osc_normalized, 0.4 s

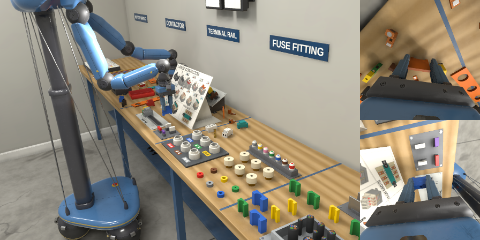R 462 -334 986, 0 0 -100, -96 -27 0, 31. L 614 308 905, 0 -1 -100, -51 -86 0, 53. Base. Camera 251 -2064 1623, 14 91 -38, 98 -19 -8

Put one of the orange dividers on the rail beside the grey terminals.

[0.000, 0.000, 0.000, 0.000, 0.000, 0.000, 1.00, -0.003, 0.000, 0.042, 0.000, 0.000, 0.000, 0.09, 0.000, 0.000, 0.000]
